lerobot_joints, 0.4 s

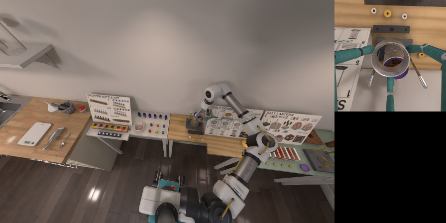R joints 106 40 -92 77 -81 99 154, 596 -193 1089, 0 0 -100, 45 89 0, 71, tips 0 -41 199, 36 21 199, -36 21 199. Torso joints 363. Base. Camera 76 3 1877, 56 9 -82, 16 -99 0
{"j1.pos": 105.5, "j2.pos": 40.5, "j3.pos": -92.3, "j4.pos": 77.2, "j5.pos": -81.5, "j6.pos": 98.9, "j7.pos": 154.0, "grip.pos": 40, "thumb_x.pos": 0.0, "thumb_y.pos": -41.2, "thumb_z.pos": 198.7, "index_x.pos": 36.2, "index_y.pos": 20.9, "index_z.pos": 199.0, "middle_x.pos": -36.2, "middle_y.pos": 21.1, "middle_z.pos": 199.2, "t1.pos": 362.8, "forward.pos": 0.0, "left.pos": 0.0, "turn_left.pos": 0.0}

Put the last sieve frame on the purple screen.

{"j1.pos": 103.3, "j2.pos": 33.6, "j3.pos": -92.8, "j4.pos": 65.7, "j5.pos": -83.0, "j6.pos": 96.8, "j7.pos": 152.1, "grip.pos": 32, "thumb_x.pos": 0.0, "thumb_y.pos": -29.7, "thumb_z.pos": 197.0, "index_x.pos": 22.0, "index_y.pos": 11.3, "index_z.pos": 196.1, "middle_x.pos": -20.6, "middle_y.pos": 12.2, "middle_z.pos": 196.4, "t1.pos": 362.8, "forward.pos": 0.0, "left.pos": 0.1, "turn_left.pos": 0.0}
